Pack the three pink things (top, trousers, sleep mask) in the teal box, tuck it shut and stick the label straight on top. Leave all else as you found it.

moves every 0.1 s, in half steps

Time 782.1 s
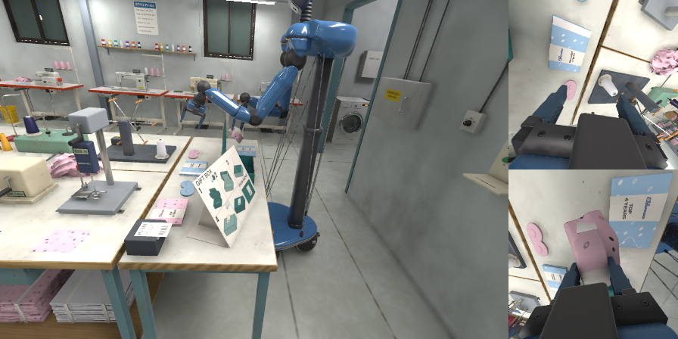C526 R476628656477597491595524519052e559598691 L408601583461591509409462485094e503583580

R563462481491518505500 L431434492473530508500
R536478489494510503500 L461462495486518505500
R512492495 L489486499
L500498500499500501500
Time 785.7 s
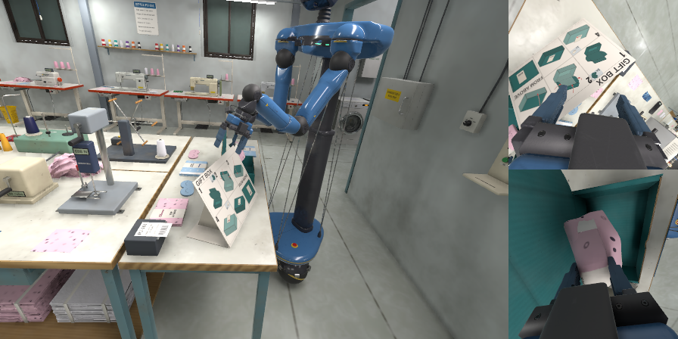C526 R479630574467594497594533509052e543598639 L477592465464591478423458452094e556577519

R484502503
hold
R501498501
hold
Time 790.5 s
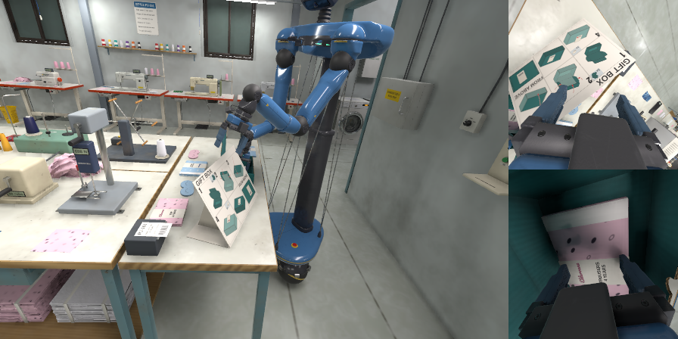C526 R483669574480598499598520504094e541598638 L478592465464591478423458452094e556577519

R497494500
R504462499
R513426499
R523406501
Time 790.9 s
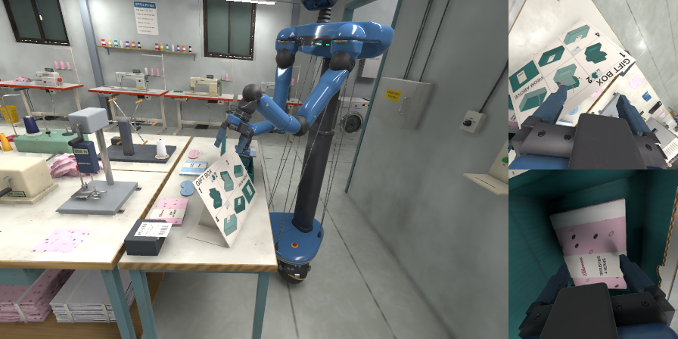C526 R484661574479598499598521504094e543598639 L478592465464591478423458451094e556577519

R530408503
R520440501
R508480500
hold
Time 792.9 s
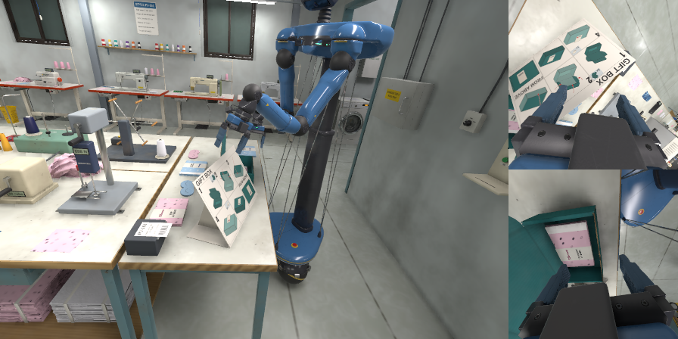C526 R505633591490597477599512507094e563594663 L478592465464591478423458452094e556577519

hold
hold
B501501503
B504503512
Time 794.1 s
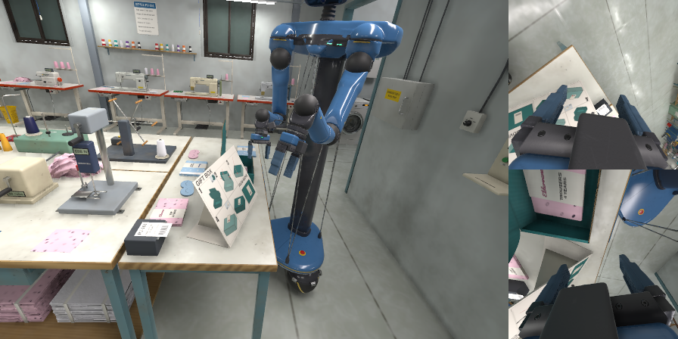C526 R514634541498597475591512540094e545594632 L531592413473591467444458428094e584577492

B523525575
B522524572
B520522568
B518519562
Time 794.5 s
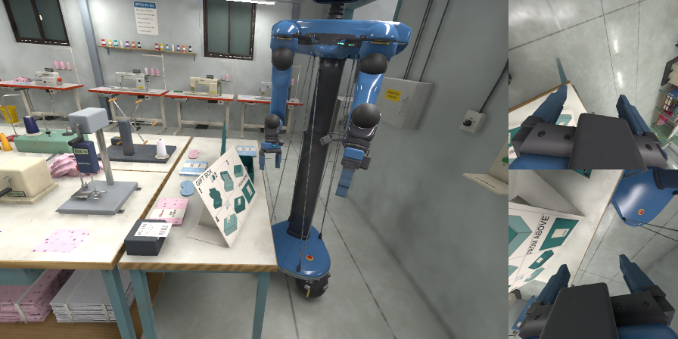C526 R529633512504597476580512559094e539594606 L573592390481591463461458418094e608577479

B516517553
B514514543
B510510532
B506506521
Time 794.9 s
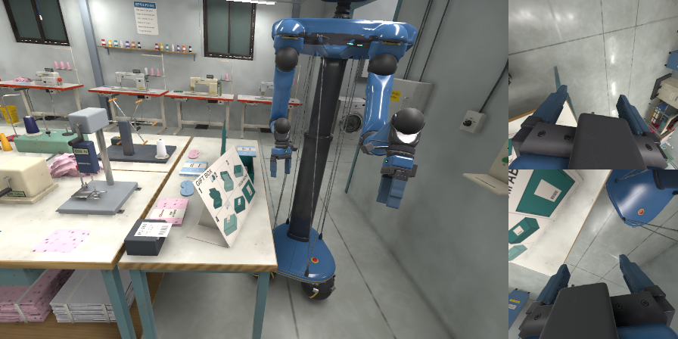C526 R540633498506597476572512568094e539594591 L599592382485591461471458414094e624577474

hold
B503500501
B506500500
B511500500
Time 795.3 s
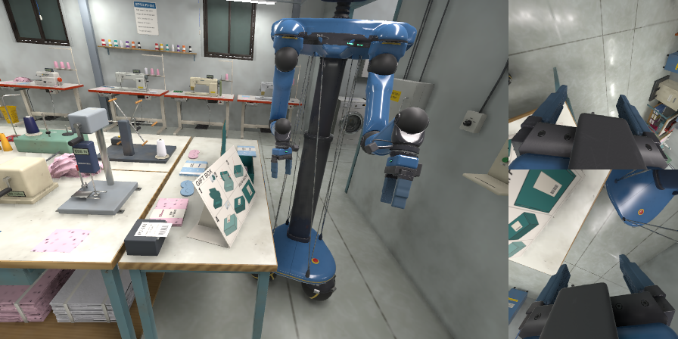C526 R540633496507597476572512569094e538594588 L599591382486591460472458414094e626577473

B516500500
B521500500
B524501501
B527501501
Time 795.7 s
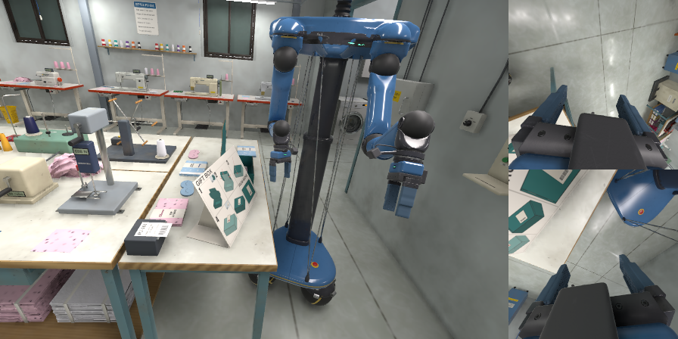C526 R538633488507597476571512569094e536594580 L597592373486591460472458414094e623577464

B530501501
B532500501
B534500501
B536500501
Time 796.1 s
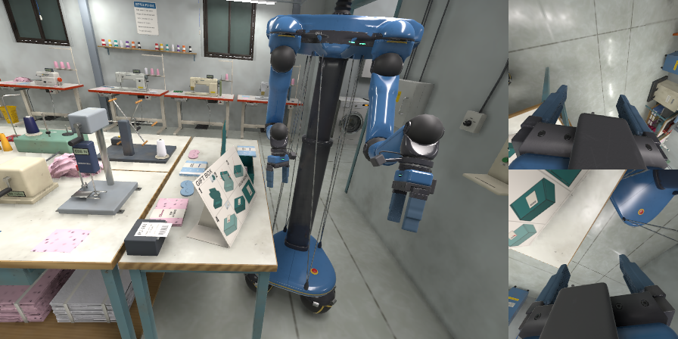C526 R533633473507597476571512569094e531594566 L593591358486591460472458414094e619577451

B537501502
B537501502
B537501501
B535501501
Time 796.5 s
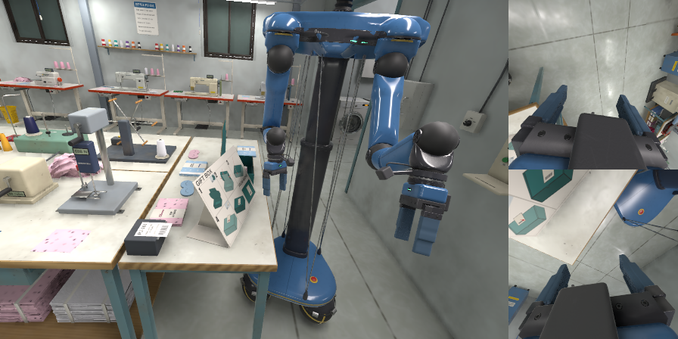C526 R529633456507597476571512570094e527594550 L589592342486591460473458413094e615577435

B534501502
B532500501
B530500501
B526501501
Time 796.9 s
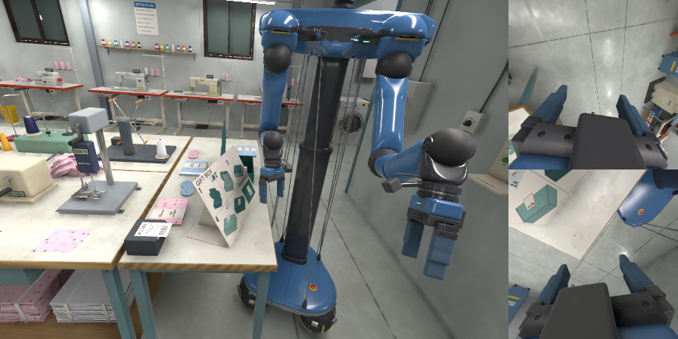C526 R525633443507597476571512570094e522594536 L586592329487591460473458413094e611577422

B523501501
B519500501
B515500501
B510500500
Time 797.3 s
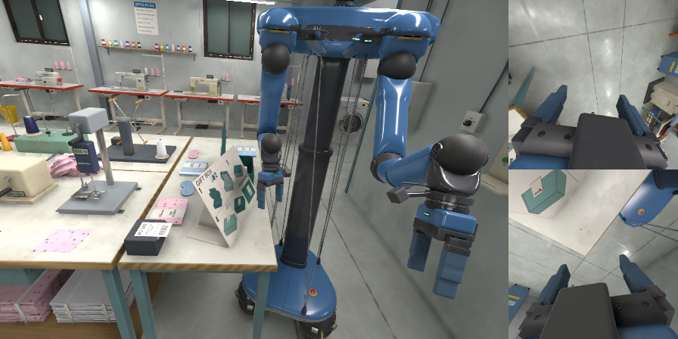C526 R523633435507597476570512570094e520594528 L584592321487591460473458413094e609577414

B506500500
hold
hold
hold
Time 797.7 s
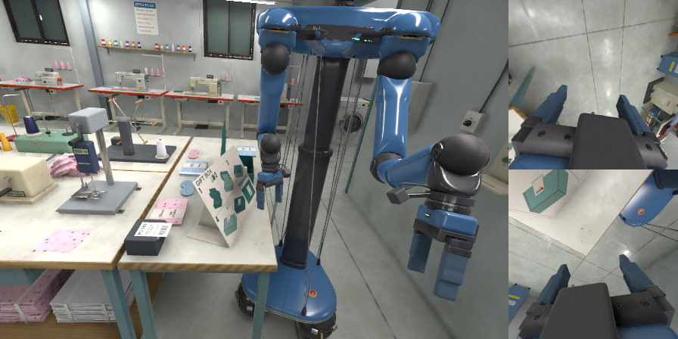C526 R523633434507597476570512570094e519594526 L584592321487591460473458413094e609577412

hold
hold
hold
R460494479501506501500
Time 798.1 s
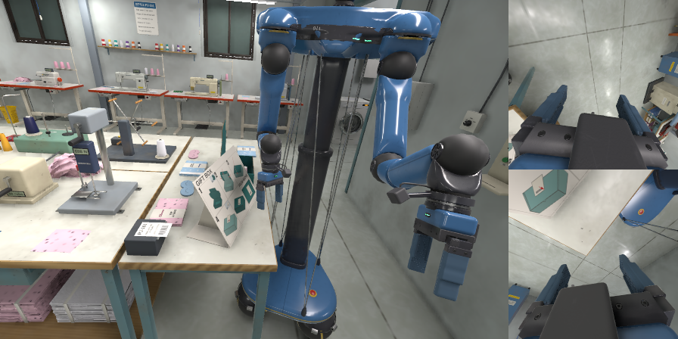C526 R522633434507597476571512570094e519594526 L584592320487591460473458413094e609577412

R419488460504510502500
R399484450505512503500
R391484444505514503500
R387484443505516503500
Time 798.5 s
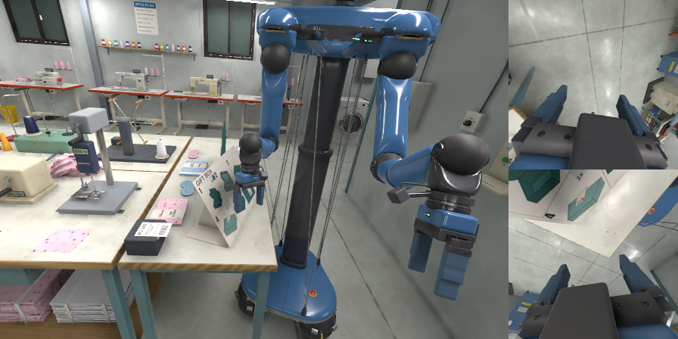C526 R500630422503598479577511563094e522598509 L584592321487591460473458413094e609577412

R384482445505516503500
R383482447505516503500
R384484448504516504500
R384486451504516504500
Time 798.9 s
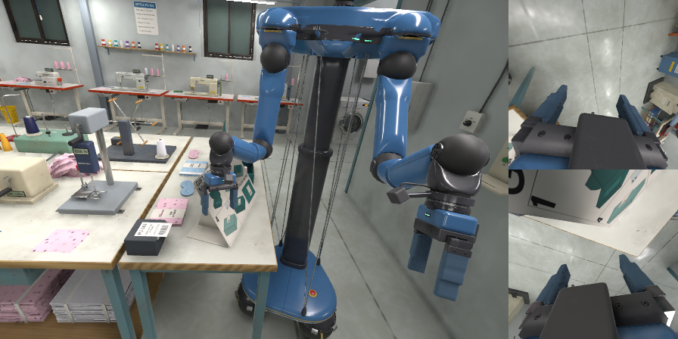C526 R474627411499599483584510553094e513597489 L584592321487591460473458413094e609577412

R382486455504516502500
R379484463506518500500
R377486473507518499500
R378496499509518495500
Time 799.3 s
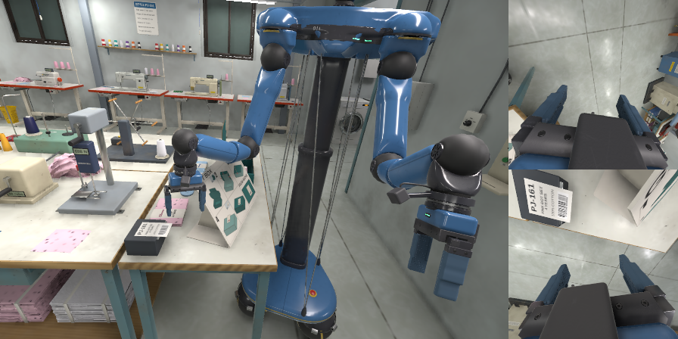C526 R448624404499599488590506542094e498591472 L584592320487591460473458413094e609577412

R382506524512518492500
R395520554512518489500
R411536577512516489500
R424548589509514489500
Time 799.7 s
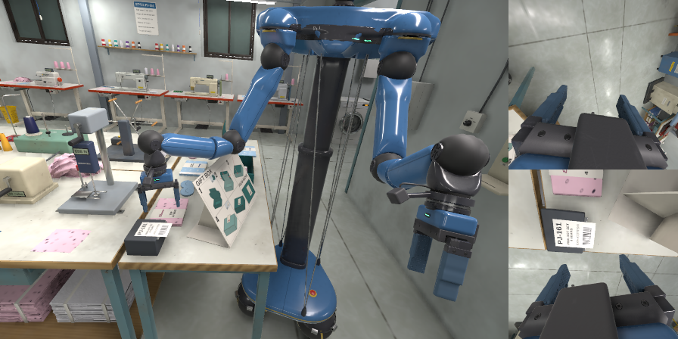C526 R426630417507600497595494530094e483584469 L584592320487591460473458413094e609577412

R434554591508514491500
R440560591509512492500
R447564593507512493500
R451564595505512493500
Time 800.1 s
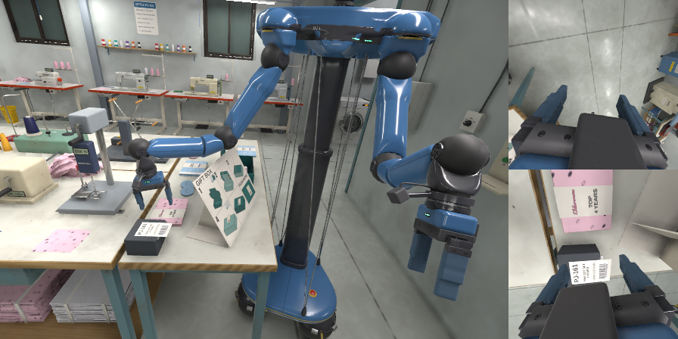C526 R413644437514599501597486520094e475582475 L584592320487591460473458413094e609577412

R458566597504510496500
R465566599503510497500
R472566600503512500500
R478562595501510504500
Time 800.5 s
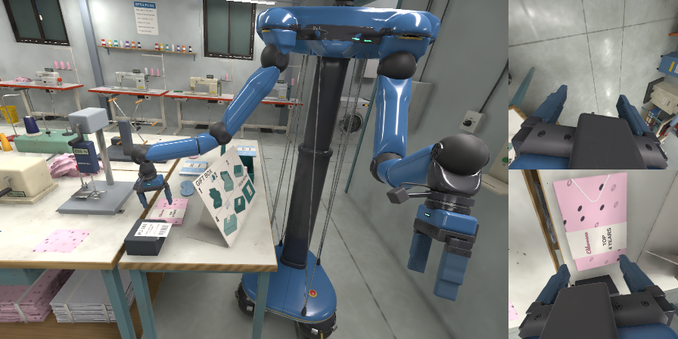C526 R405659459516599502598484512094e469581482 L584592321487591460473458413094e609577412

R485552583501508504500
R492530548
R496508514
hold
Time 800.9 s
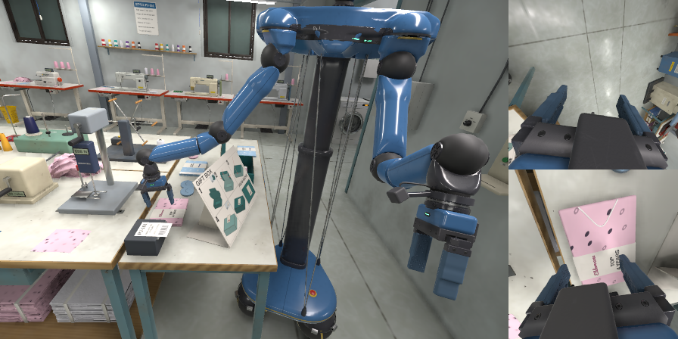C526 R404665468515599501598485509094e468581487 L584592321487591460473458413094e609577412

hold
hold
hold
hold
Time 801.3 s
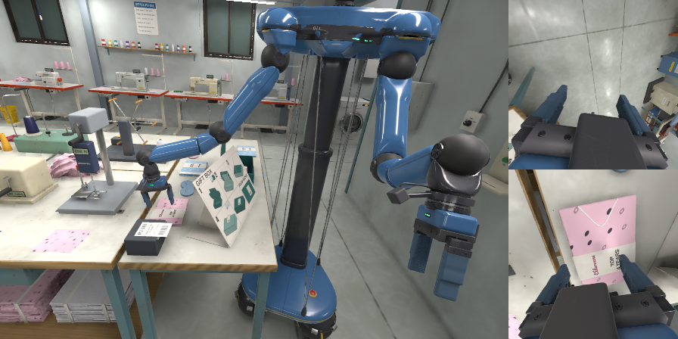C526 R404665468515599502598485509094e468581487 L584592320487591460473458413094e609577412

R501500499
hold
hold
hold
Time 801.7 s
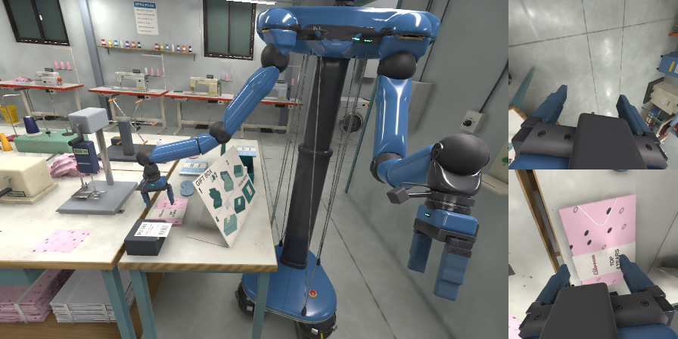C526 R404665468515599502598485509094e469581487 L584592320487591460473458413094e609577412

R501512507
R501528513
R500540508497500500500
R501544501
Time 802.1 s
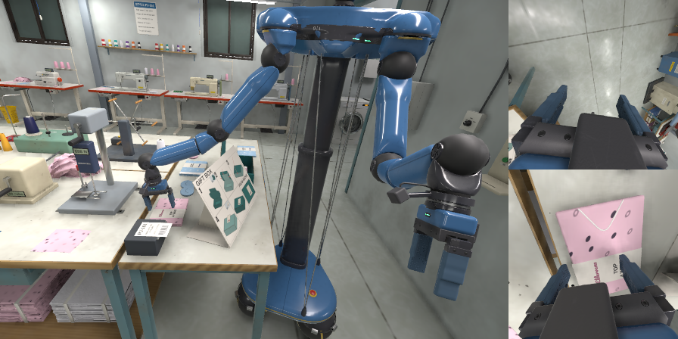C526 R404672469515599501598485510094e466579487 L584592321487591460473458413094e609577412

R510532502500500500500
R517516501
R516512499
R511514501
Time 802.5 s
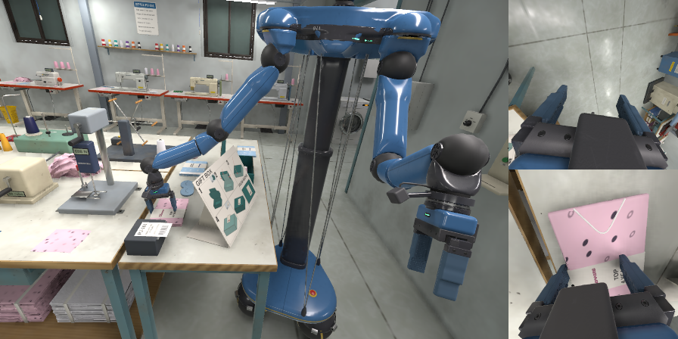C526 R406675469515599501598485510094e466579487 L584592321486591460473458413094e609577412

R513516502
R514516501500500500494
R515516502
R517516501500500500488
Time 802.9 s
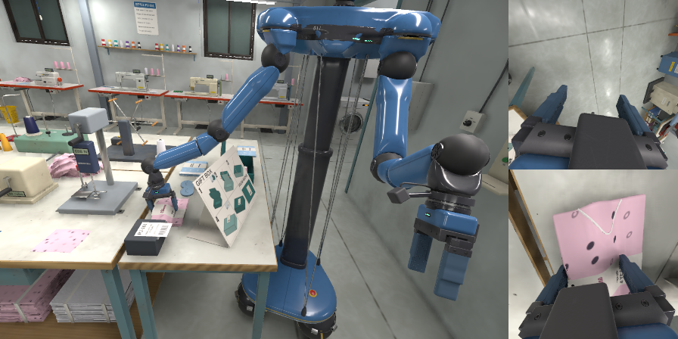C526 R407675469516599501598484510091e466580487 L584592321486591460473458413094e609577412

R517516501
R511514501498502504490
R508510500498500504490
R503508500498500504490
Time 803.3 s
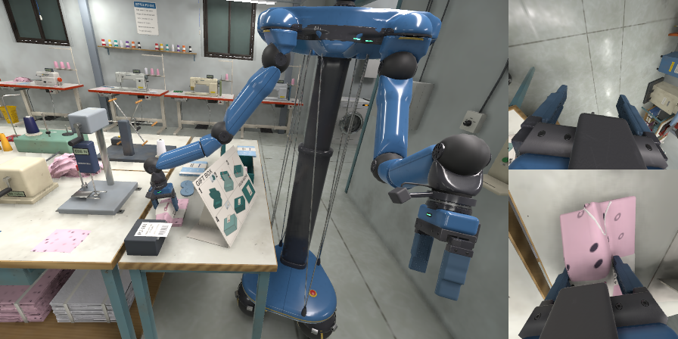C526 R411674470517599501598483510070e470582487 L585592321486591460474458413094e609577412

R500508500
R496508498498500504496
hold
R493502498
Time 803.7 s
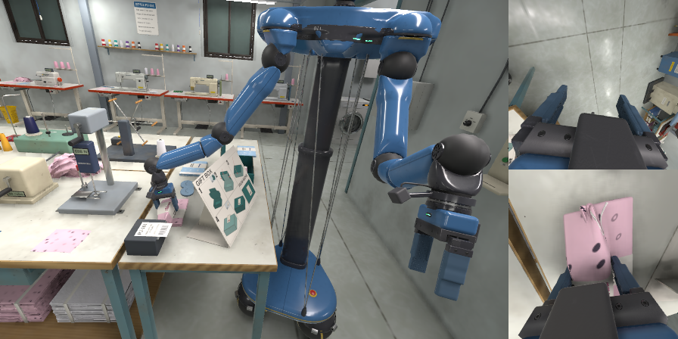C526 R411674470517598501598483510066e470583488 L585592321486591460473458413094e609577412

R492472500
R494444500500500506503
R501456501
hold
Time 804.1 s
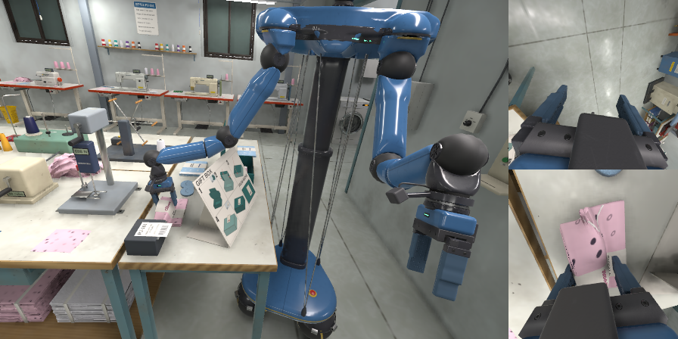C526 R410666470515599501598485510068e476586489 L584592320487591460473458413094e608577412

hold
R500500500500500500460
R499500499500500500460
R499500499500500500460
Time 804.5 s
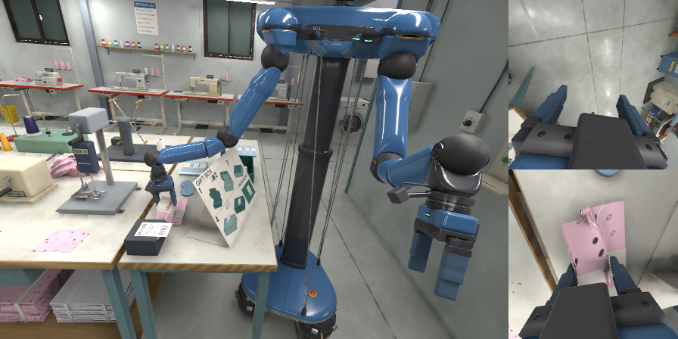C526 R410666470515599501598485510057e476586489 L584592321487591460473458413094e609577412

R500500500500500500460
R501500501500500500490
R501498501500500500490
R500494500500500500490
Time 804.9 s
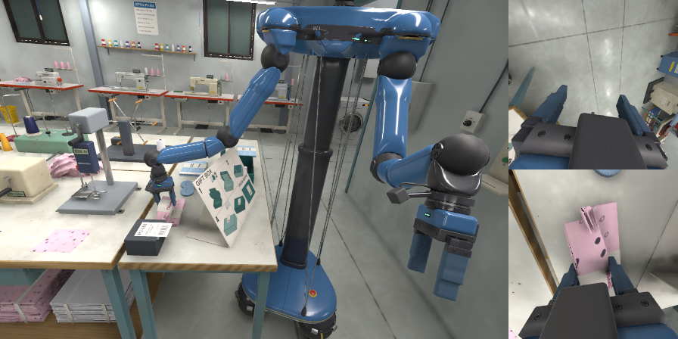C526 R410666470515599501598485509055e476586489 L584592321487591460473458413094e609577412

R500478500
R500456500
R499436501
R500426500
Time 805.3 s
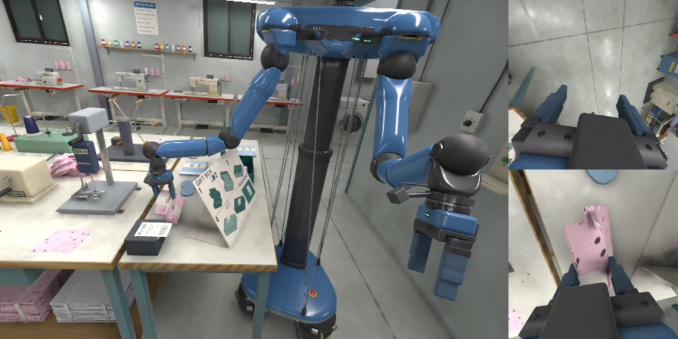C526 R410655470514599501599486510055e478587490 L584592321487591460473458413094e609577412

R501422501
R501426501
R500454500
hold
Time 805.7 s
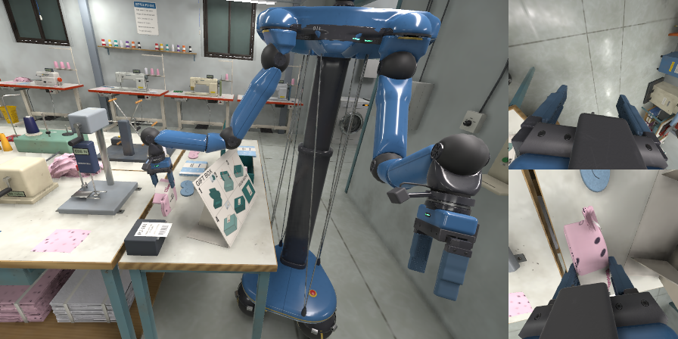C526 R410643470515599501598485510055e479588490 L584592321487591460473458413094e609577412

R500500500
hold
R499494496499498501500
R494468473495482510500
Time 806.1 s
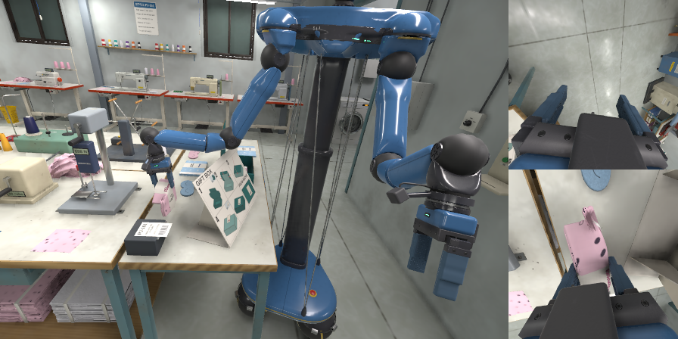C526 R410642469514599501598486512055e479588490 L584592321487591460473458413094e609577412

R493442444492464518500
R503434422490454522500
R514440407490448522500
R528450400490446519500
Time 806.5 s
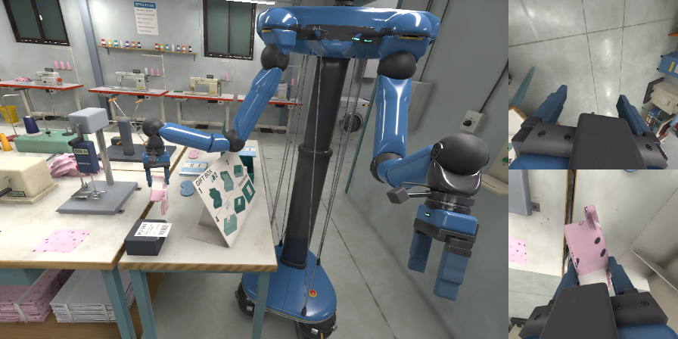C526 R410630453499600497591502542055e483589486 L584592321487591460473458413094e609577412

R541462396492446515500
R555470397495448512500
R564474400495450510500
R571478405494448508500
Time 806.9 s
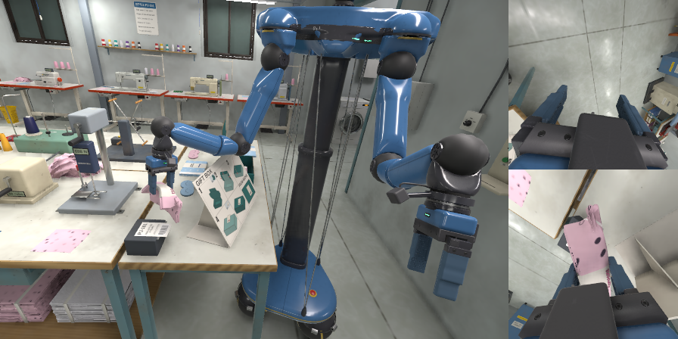C526 R424622428491599489562514577055e489590480 L584592320487591460473458413094e609577412

R579478411494446508500
R589478423494446508500
R594480435494444511500
R599482452494442511500
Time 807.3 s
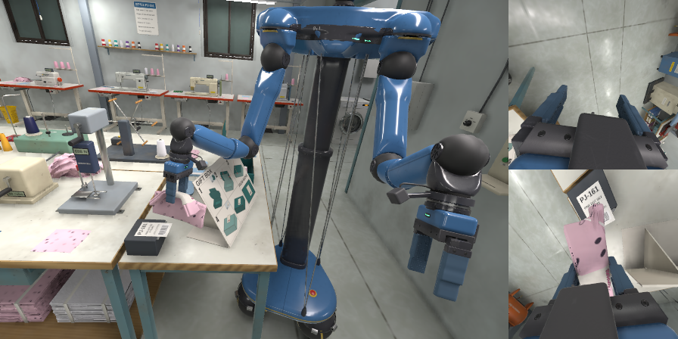C526 R441618413489598482528520594055e497592477 L584592320487591460473458413094e609577412

R603482465492442509500
R606482475492442509500
R607482482494442511500
R608482486494442511500
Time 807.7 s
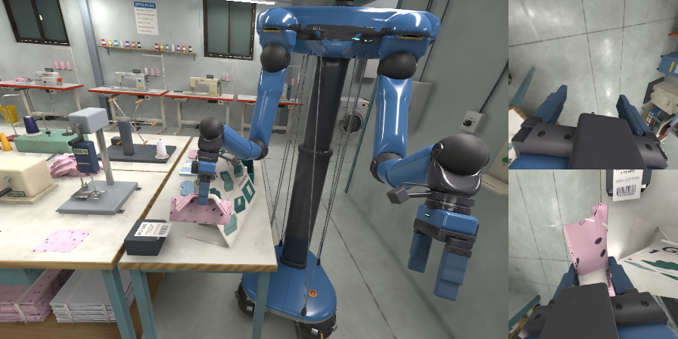C526 R467614406491596472477526594055e508595482 L584592321487591460473458413094e609577412

R612480491492442509500
R615480494492442509500
R615480497491442511500
R615480497491442511500
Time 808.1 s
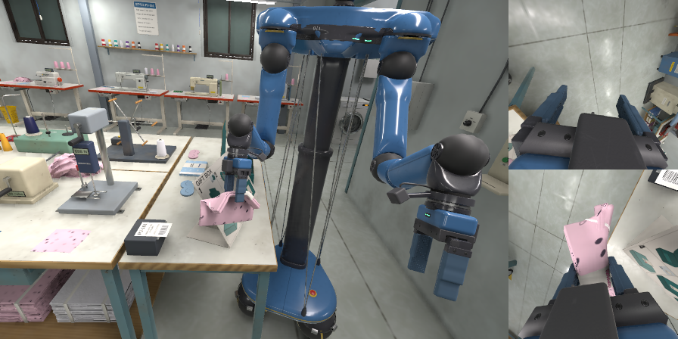C526 R493609405497593463437527572055e515597490 L584592320487591460473458413094e609577412

R615478497490442509500
R608480498490446509500
R594484500491454508500
R554490500494472505500
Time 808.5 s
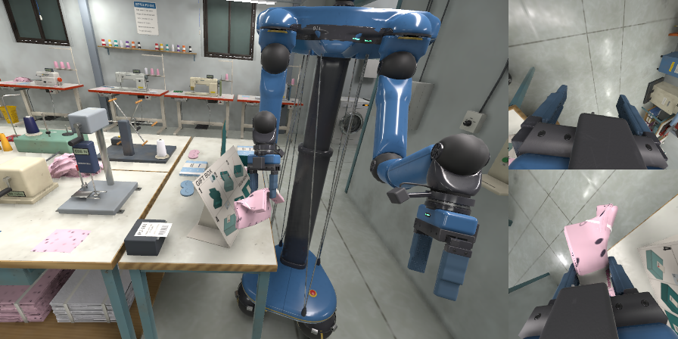C526 R513606404505590458414526544055e518598494 L584592321487591460473458413094e609577412

R517498501
R500500500
hold
hold
